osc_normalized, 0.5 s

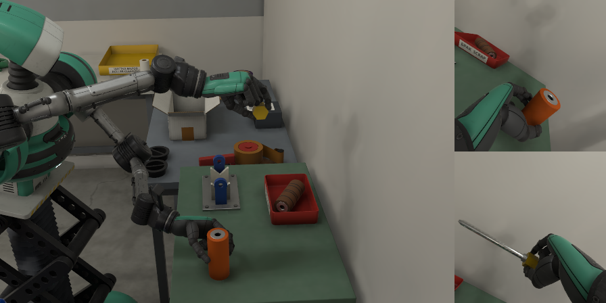R 675 -111 393, 57 13 -81, 79 18 59, 9, tips 14 35 122, 14 72 124, 6 45 62, -10 43 56, -22 41 51. L 598 -194 60, 63 -69 -35, -73 -68 1, 45, tips 15 -14 125, 24 -74 126, 6 -74 125, -10 -40 65, -21 -39 59. Camera 790 -1064 819, -17 86 -48, 98 18 -1

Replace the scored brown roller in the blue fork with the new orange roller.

[0.000, -0.001, 0.000, 0.000, 0.000, 0.000, 1.00, 0.000, 0.000, 0.000, 0.000, 0.000, 0.000, 0.000, 0.000, 0.000, 0.000, 0.000, 0.000, 0.000, 0.000, 0.000, 0.016, 0.052, 0.274, 0.050, 0.030, -0.021, 0.40, 0.016, -0.118, -0.048, -0.002, 0.076, -0.023, 0.001, 0.071, -0.022, 0.001, 0.001, -0.026, 0.006, 0.000, -0.021]
